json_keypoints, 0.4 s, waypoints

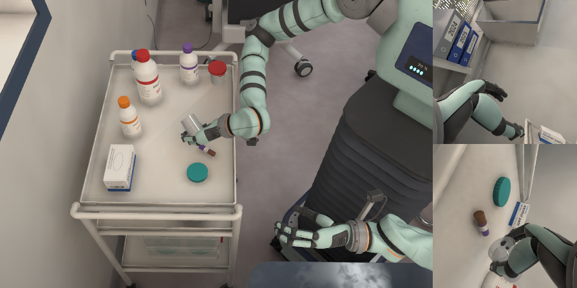R 408 -427 847, -16 -80 -58, 99 -15 -7, 36, tips 13 15 104, 18 62 105, 4 65 105. L 498 -40 1010, 17 -96 -24, -93 -7 -37, 61, tips 13 -2 105, 18 -76 106, 4 -76 105. Camera 820 82 1711, -40 -41 -82, -72 70 0
{"right": {"points": [427.4, -331.2, 916.4, 380.6, -423.2, 849.1, 435.7, -431.3, 845.1], "thumb": [13.0, 15.2, 104.3], "index": [18.2, 62.0, 105.0], "middle": [3.6, 65.2, 104.8]}, "left": {"points": [478.0, 74.6, 1039.5, 460.5, -42.8, 995.4, 535.2, -37.4, 1025.4], "thumb": [12.7, -2.5, 104.6], "index": [17.9, -75.8, 105.8], "middle": [3.9, -75.7, 105.4]}}

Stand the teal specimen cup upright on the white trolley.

{"right": {"points": [398.7, -383.1, 968.7, 373.1, -440.7, 864.5, 411.8, -454.4, 870.9], "thumb": [15.9, 44.4, 95.2], "index": [17.4, 43.7, 100.1], "middle": [3.6, 54.7, 102.2]}, "left": {"points": [477.8, 74.2, 1039.6, 460.1, -43.2, 995.3, 535.4, -37.8, 1025.6], "thumb": [11.8, -3.0, 104.5], "index": [17.9, -76.0, 105.8], "middle": [3.9, -75.9, 105.4]}}
